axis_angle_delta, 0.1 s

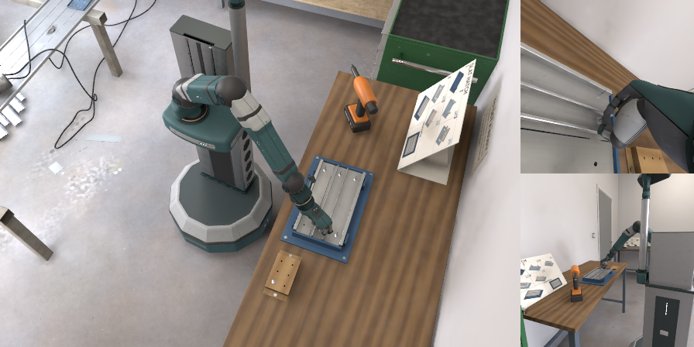R 247 643 52, 3 8 -100, 30 95 9, 0, tips 17 38 106, 19 52 108, 7 44 66. Base. Camera 932 812 1542, -45 -27 -85, -47 88 -3

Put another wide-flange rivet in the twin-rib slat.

position: 0.0 -0.1 -0.3; thumb: 0.0 0.2 -0.1; index: 0.0 -0.2 -0.1; middle: 0.0 0.0 0.0
base: 0.0 0.0 0.0
